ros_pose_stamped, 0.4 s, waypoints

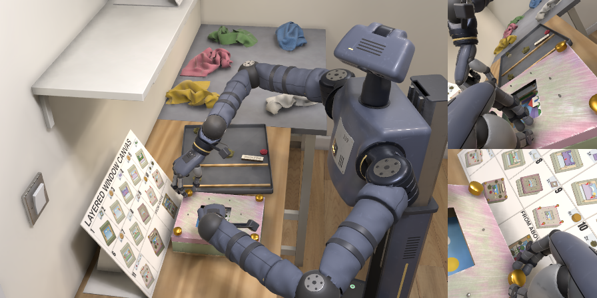R 544 -132 87, 0 0 -100, 93 37 0, 18, tips 15 30 124, 24 63 126, 6 63 125, -10 42 56, -22 42 51. L 469 55 86, -1 -27 -96, 8 96 -27, 3, tips 15 -39 124, 23 -57 126, 6 -56 126, -10 -40 67, -22 -39 60. Base. Camera 554 1149 1165, -8 -81 -59, -99 11 -2
right_pose: {position: {x: 0.5437, y: -0.1320, z: 0.0874}, orientation: {x: 0.560, y: 0.829, z: -0.001, w: 0.000}}
right_gripper: {position: 0.0179}
right_thumb: {thumb_x: 0.0155, thumb_y: 0.0301, thumb_z: 0.1242}
right_index: {index_x: 0.0242, index_y: 0.0626, index_z: 0.1256}
right_middle: {middle_x: 0.0065, middle_y: 0.0634, middle_z: 0.1245}
right_ring: {ring_x: -0.0100, ring_y: 0.0423, ring_z: 0.0560}
right_little: {little_x: -0.0219, little_y: 0.0417, little_z: 0.0507}
left_pose: {position: {x: 0.4693, y: 0.0547, z: 0.0857}, orientation: {x: -0.041, y: -0.990, z: 0.135, w: 0.001}}
left_gripper: {position: 0.0026}
left_thumb: {thumb_x: 0.0152, thumb_y: -0.0388, thumb_z: 0.1239}
left_index: {index_x: 0.0233, index_y: -0.0566, index_z: 0.1256}
left_middle: {middle_x: 0.0063, middle_y: -0.0562, middle_z: 0.1256}
left_ring: {ring_x: -0.0098, ring_y: -0.0402, ring_z: 0.0665}
left_little: {little_x: -0.0216, little_y: -0.0394, little_z: 0.0596}
base: {forward: 0.0000, left: 0.0000, turn_left: 0.000}

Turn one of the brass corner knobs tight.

right_pose: {position: {x: 0.5462, y: -0.1327, z: 0.0862}, orientation: {x: 0.814, y: 0.581, z: -0.001, w: 0.001}}
right_gripper: {position: 0.0029}
right_thumb: {thumb_x: 0.0162, thumb_y: 0.0392, thumb_z: 0.1215}
right_index: {index_x: 0.0228, index_y: 0.0563, index_z: 0.1237}
right_middle: {middle_x: 0.0060, middle_y: 0.0591, middle_z: 0.1230}
right_ring: {ring_x: -0.0104, ring_y: 0.0417, ring_z: 0.0567}
right_little: {little_x: -0.0216, little_y: 0.0417, little_z: 0.0506}
left_pose: {position: {x: 0.4686, y: 0.0567, z: 0.0703}, orientation: {x: -0.042, y: -0.990, z: 0.132, w: 0.006}}
left_gripper: {position: 0.0253}
left_thumb: {thumb_x: 0.0144, thumb_y: -0.0160, thumb_z: 0.1275}
left_index: {index_x: 0.0229, index_y: -0.0561, index_z: 0.1254}
left_ring: {ring_x: -0.0099, ring_y: -0.0402, ring_z: 0.0669}
left_little: {little_x: -0.0212, little_y: -0.0396, little_z: 0.0597}
